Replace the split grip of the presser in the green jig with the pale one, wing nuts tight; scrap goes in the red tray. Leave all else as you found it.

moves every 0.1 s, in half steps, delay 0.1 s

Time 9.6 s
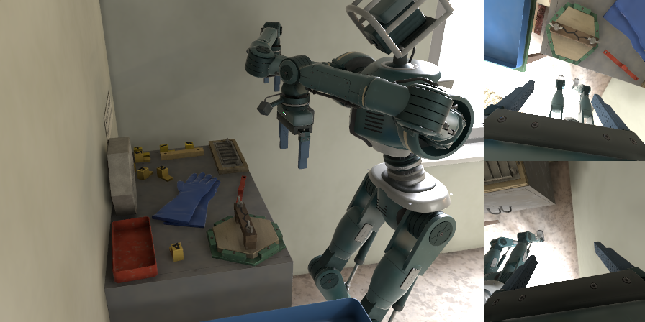C525 R532632693501600500473501596110e516589621 L531620509499600500473500596110e584573457

hold
R507490491
R519472477e507478480
R529454462e518448464
R539442453e523442458
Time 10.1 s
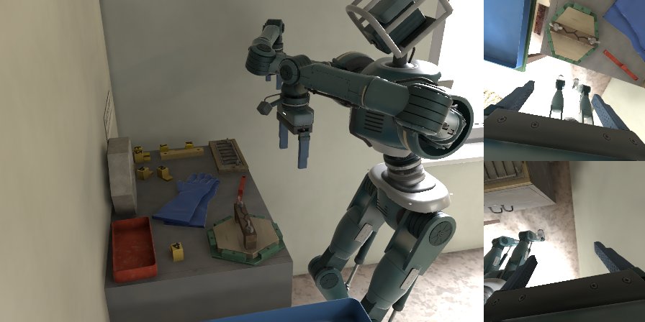C525 R534628690501600500473500596110e517587619 L531620509499600500473500596110e584573457

R543436447
R542436445e523464458
R542436445e536446452
R543436447e541444453
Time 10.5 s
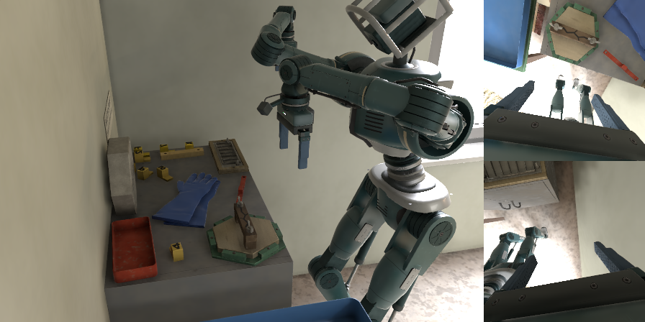C525 R543614679500600500473500596110e522576610 L531620509499600500473500596110e584573457

R542438450e535460459
R535446455e529474466
R528456464
R523466473
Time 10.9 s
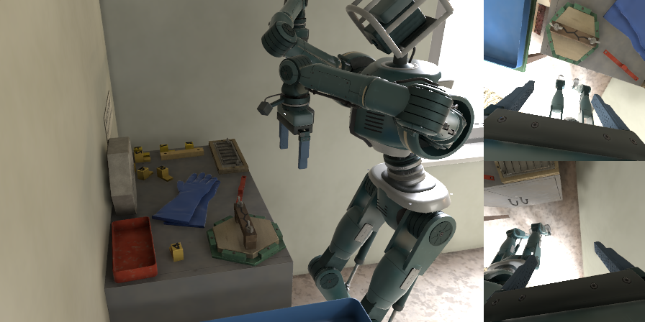C525 R551602668500600500474500596110e530567600 L531620509499600500473500596110e584573457

R515478483
hold
hold
hold
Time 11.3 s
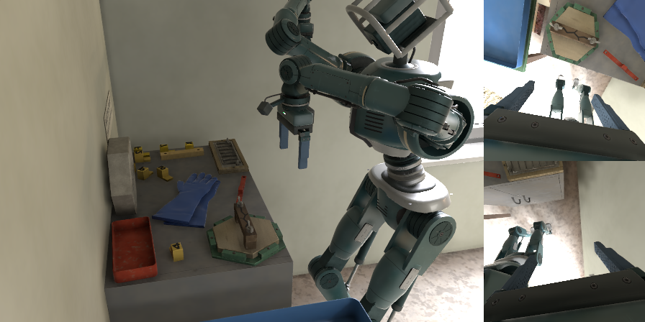C525 R554598665500600500474500596110e532565598 L531620509499600500473500596110e584573457

hold
B500500499
B502501492
B505502480
B509504466
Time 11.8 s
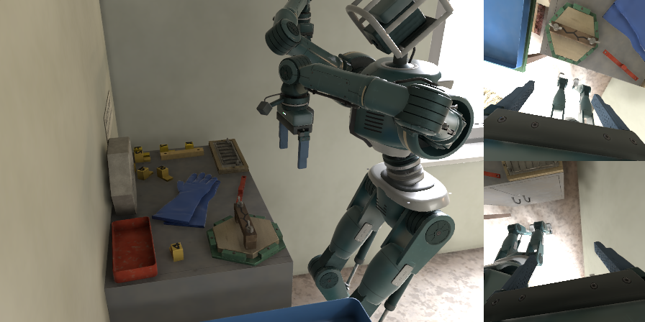C525 R555598666501600500474500597110e532565598 L530620509499600500474500596110e583573457

B512506455
B515507444
B518507435
B519507429
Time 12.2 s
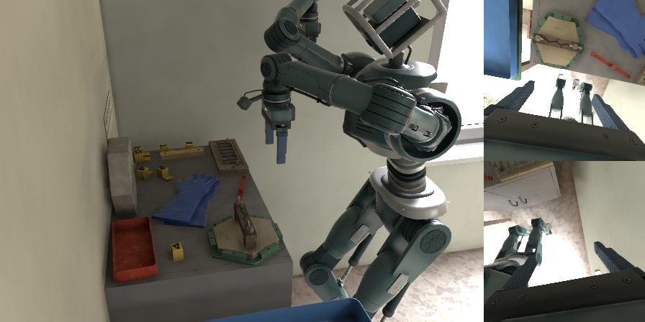C525 R563598670501600500487500599110e532565606 L518620518499600500486500599110e564573459

B520508426
R500500500 B520508425
B520508424
B519508428
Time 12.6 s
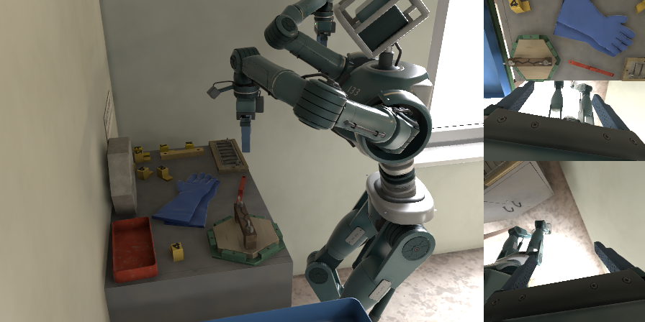C525 R577598675500600500509500600110e533565619 L501620536499600500508500600110e533573469

B517508435
B515506444
B512505453
B509504466
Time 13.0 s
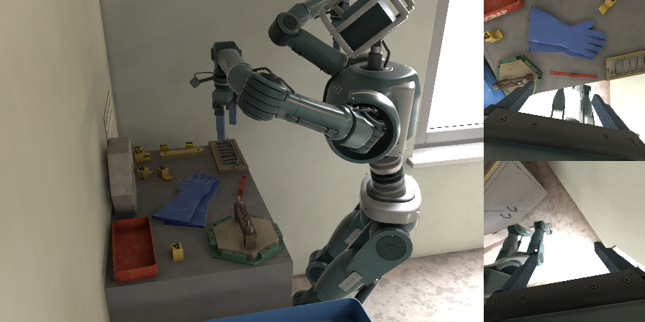C525 R591598676500600500528500596110e537565630 L489620555500600500528500596110e507573483

B505503479
hold
hold
hold
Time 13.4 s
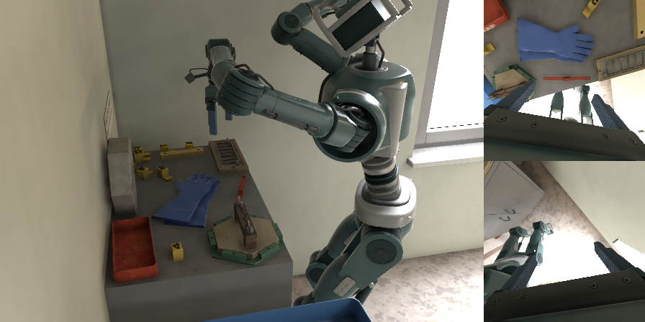C525 R596598676500600499535500594110e539565634 L486620563500600500534500594110e499573489

hold
hold
R502500499
R507498497499502498500
R514496492498504494500
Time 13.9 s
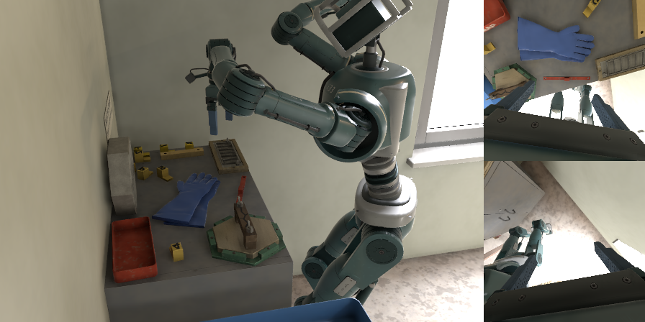C525 R596598676501600499535500594110e539565634 L486620562499600500534500594110e499573489

R522492486496506491500e498506512
R533488480495508489500e497510519
R540482472494510485500e499510524
R547478461490514482500e500512526
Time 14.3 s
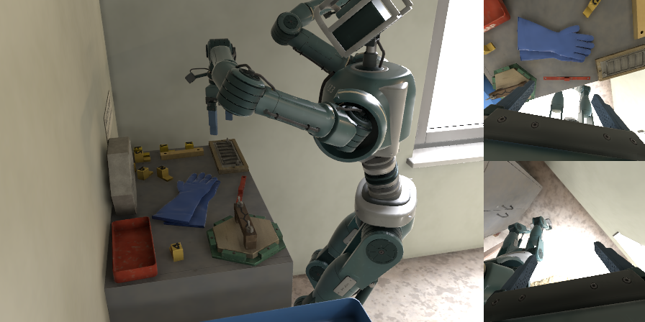C525 R601596673506600497539500592110e539566636 L486620563499600500534500594110e499573489

R551472451489516479500e500514530
R551468442486518478500e499518535
R547462431483522475500e501520539
R540456418480526474500e500526541
